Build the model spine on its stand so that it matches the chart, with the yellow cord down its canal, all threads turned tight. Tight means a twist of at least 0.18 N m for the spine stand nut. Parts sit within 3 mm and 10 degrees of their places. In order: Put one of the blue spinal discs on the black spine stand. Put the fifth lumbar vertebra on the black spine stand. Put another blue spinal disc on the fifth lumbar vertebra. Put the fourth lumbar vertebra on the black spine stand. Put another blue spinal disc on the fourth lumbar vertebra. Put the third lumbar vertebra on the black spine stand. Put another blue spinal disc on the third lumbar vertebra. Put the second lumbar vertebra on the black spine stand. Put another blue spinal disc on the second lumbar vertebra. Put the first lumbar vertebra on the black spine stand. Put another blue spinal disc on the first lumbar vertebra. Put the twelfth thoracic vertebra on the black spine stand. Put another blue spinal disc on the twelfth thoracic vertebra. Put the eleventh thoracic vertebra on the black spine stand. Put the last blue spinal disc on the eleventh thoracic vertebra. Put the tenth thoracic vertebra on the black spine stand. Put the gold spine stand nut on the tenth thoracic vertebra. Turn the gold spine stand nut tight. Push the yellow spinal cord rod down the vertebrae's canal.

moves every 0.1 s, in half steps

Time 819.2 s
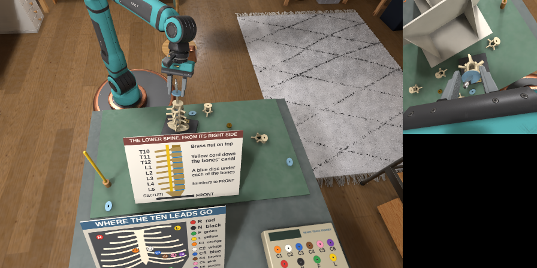C557 R487680405492590457402500519040

R499572503
R499554503
R499534503
R499520503
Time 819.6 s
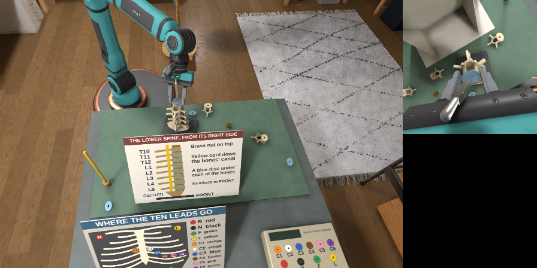C557 R487691405492590457402501519040

hold
hold
hold
hold
R502498504500500500519
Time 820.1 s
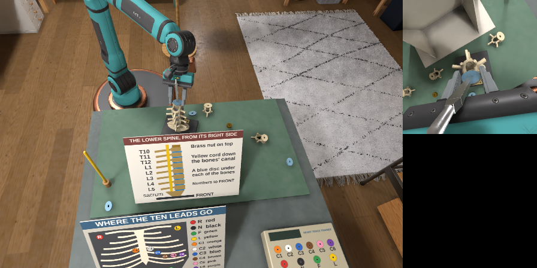C557 R487692405492590457402501519040

hold
hold
hold
R500496504498500496500
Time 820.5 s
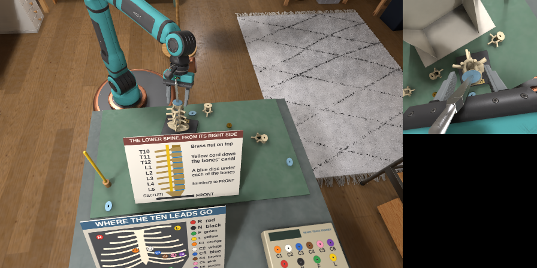C557 R487692405492590458402501519059

R501492508497500488500
R505486520496500486500
R506478537497500488500
R509470555
